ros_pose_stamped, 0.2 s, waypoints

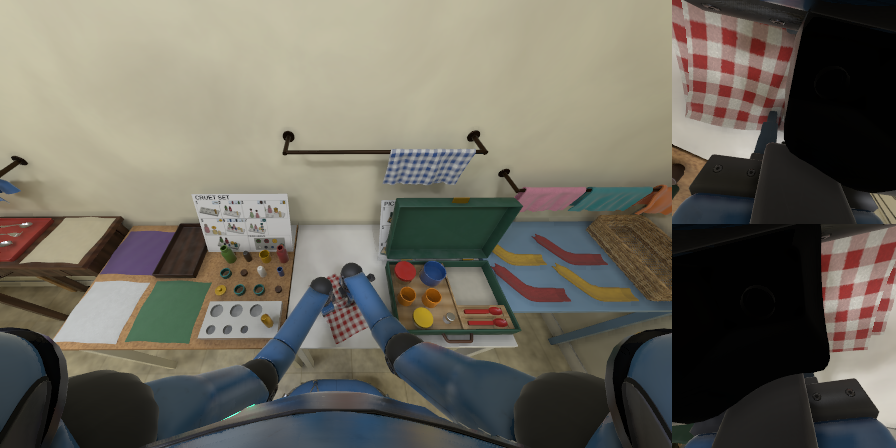R 502 -54 13, -1 0 -100, 87 49 -1, 21. L 451 49 14, 0 0 -100, -88 -48 0, 21. Base. Head 0 50. Camera 147 1 962, 62 0 -78, 0 -100 0
right_pose: {position: {x: 0.5022, y: -0.0544, z: 0.0134}, orientation: {x: -0.506, y: -0.863, z: 0.004, w: 0.005}}
right_gripper: {position: 0.0211}
left_pose: {position: {x: 0.4507, y: 0.0492, z: 0.0136}, orientation: {x: 0.861, y: -0.508, z: 0.003, w: 0.001}}
left_gripper: {position: 0.0207}
base: {forward: 0.0000, left: 0.0000, turn_left: 0.000}
head: {pan: 0.002, tilt: 0.874}

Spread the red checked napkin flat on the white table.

right_pose: {position: {x: 0.5135, y: -0.0511, z: 0.0139}, orientation: {x: -0.506, y: -0.863, z: -0.006, w: -0.005}}
right_gripper: {position: 0.0148}
left_pose: {position: {x: 0.4523, y: 0.0482, z: 0.0116}, orientation: {x: 0.861, y: -0.508, z: -0.004, w: 0.000}}
left_gripper: {position: 0.0148}
head: {pan: -0.001, tilt: 0.874}
